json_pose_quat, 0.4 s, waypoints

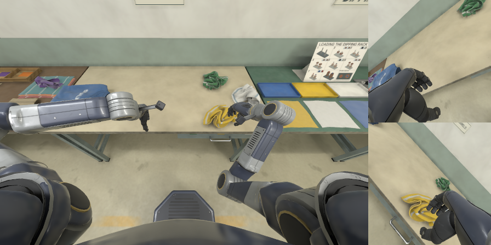R 481 -248 992, 10 1 -99, 95 29 10, 41, tips 15 18 124, 21 75 125, 4 75 125, -13 75 121, -27 77 109. L 434 175 1023, -9 -1 -100, -98 -18 9, 52, tips 15 -13 125, 21 -81 125, 4 -80 125, -13 -81 122, -28 -82 109. Base. Head 0 54. Camera 107 0 1489, 58 0 -82, 0 -100 0
{"right": {"position": [0.481, -0.248, 0.992], "rotation": [0.037, 0.595, 0.803, 0.034], "gripper": 0.041, "thumb": [0.015, 0.018, 0.124], "index": [0.021, 0.075, 0.125], "middle": [0.004, 0.075, 0.125], "ring": [-0.013, 0.075, 0.121], "little": [-0.027, 0.077, 0.109]}, "left": {"position": [0.434, 0.175, 1.023], "rotation": [0.032, 0.768, -0.638, -0.029], "gripper": 0.052, "thumb": [0.015, -0.013, 0.125], "index": [0.021, -0.081, 0.125], "middle": [0.004, -0.080, 0.125], "ring": [-0.013, -0.081, 0.122], "little": [-0.028, -0.082, 0.109]}, "base": [0.000, 0.000, 0.000], "head": [0.000, 0.950]}

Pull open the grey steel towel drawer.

{"right": {"position": [0.436, -0.249, 0.899], "rotation": [0.179, 0.637, 0.723, 0.199], "gripper": 0.039, "thumb": [0.015, 0.019, 0.124], "index": [0.021, 0.074, 0.125], "middle": [0.004, 0.074, 0.125]}, "left": {"rotation": [0.031, 0.769, -0.638, -0.029], "middle": [0.004, -0.079, 0.126], "ring": [-0.013, -0.080, 0.121], "little": [-0.028, -0.082, 0.110]}, "head": [0.002, 0.950]}
